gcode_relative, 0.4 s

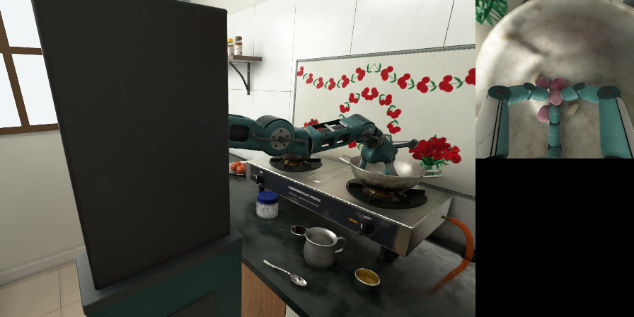R -130 -725 192, -11 -39 -91, 0 92 -39, 23, tips 0 -20 136, 17 10 137, -17 10 135. Base. Camera -458 100 503, 77 -56 -30, -59 -81 0

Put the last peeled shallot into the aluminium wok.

G91 G1 X11.6 Y15.2 Z56.3 A0.1 B0.2 C0.3 S31.6
M100 (thumb) 0.0 -4.2 0.6
M100 (index) 4.2 2.2 0.2
M100 (middle) -3.5 2.3 0.6
